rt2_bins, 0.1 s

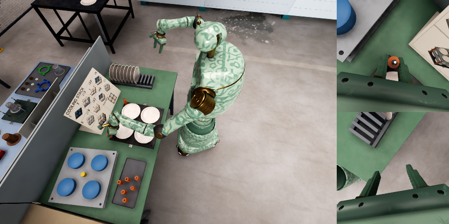R 473 -356 219, 24 12 -96, 76 -64 11, 63. L 656 398 75, 45 27 -85, 50 -87 -1, 23. Base. Camera 132 708 1127, 12 -47 -87, -98 -21 -2

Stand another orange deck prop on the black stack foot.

0 128 128 128 128 128 128 109 128 128 123 127 127 128 225 128 128 128
